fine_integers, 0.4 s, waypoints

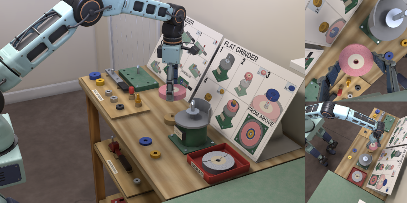R 661 148 131, 0 1 -100, -57 -82 -1, 98. Base. Camera 47 -1066 798, 36 81 -46, 91 -41 -2
66123,14763,13146,-29921,9315,-10,9823,0,0,0

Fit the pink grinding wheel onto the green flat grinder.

66078,10407,19532,-30867,5384,-13,8829,-8,13,-1
